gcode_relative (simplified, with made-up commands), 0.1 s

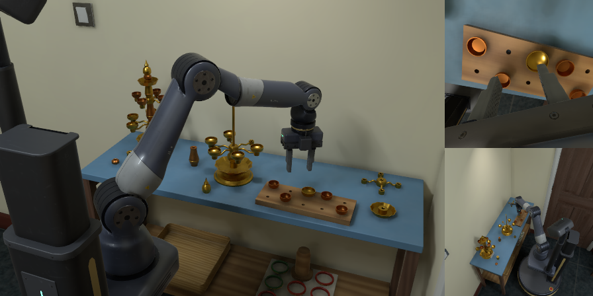R 454 -360 112, 0 1 -100, 47 -88 -1, 51. Base. Camera -704 -574 774, 83 33 -46, 36 -93 -1

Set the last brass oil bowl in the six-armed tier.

G91 G1 X0.9 Y-9.8 Z-12.8 A0.4 B0.2 C0.3 S50.7
